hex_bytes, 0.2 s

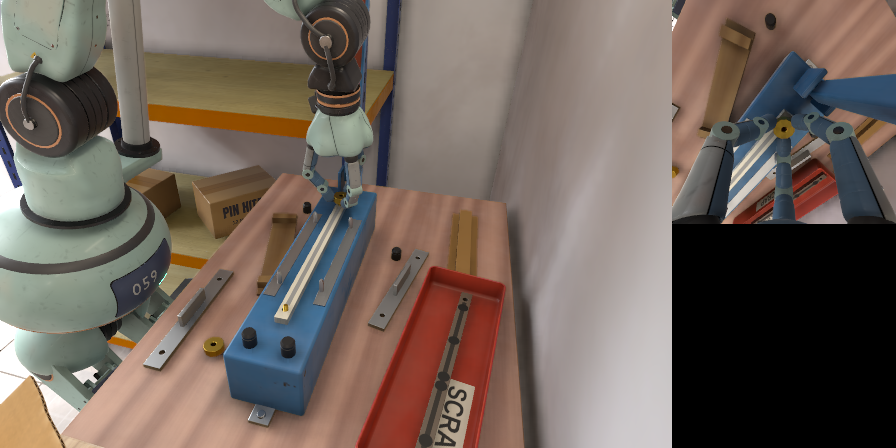R 11 348 629, 4 99 13, 99 -2 -11, 20, tips 0 -18 147, 16 9 147, -15 9 146. Base. Camera 453, 0 54 84, 100 -1 0

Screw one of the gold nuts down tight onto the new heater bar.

8098027EC7EF89B78DDE680079382C8A683A84E79F863837800800800
